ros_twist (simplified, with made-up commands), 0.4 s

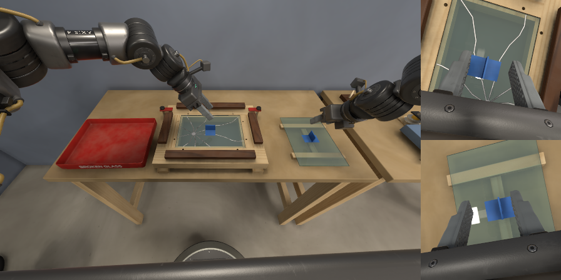R 535 -430 119, 56 -2 -83, -5 -100 0, 49. L 571 -20 150, -1 -57 -82, -100 1 0, 49. Base. Head -2 50. Camera 127 -5 520, 64 -3 -77, -4 -100 0

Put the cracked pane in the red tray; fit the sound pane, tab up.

right_twist: {linear: {x: -0.002, y: -0.011, z: 0.000}, angular: {x: 0.00, y: 0.00, z: 0.00}}
right_gripper: {position: 0.049}
left_twist: {linear: {x: 0.000, y: -0.008, z: 0.000}, angular: {x: 0.00, y: 0.00, z: -0.07}}
left_gripper: {position: 0.049}
cmd_vel: {linear: {x: 0.000, y: 0.000}, angular: {z: 0.000}}
head: {pan: 0.00, tilt: 0.00}
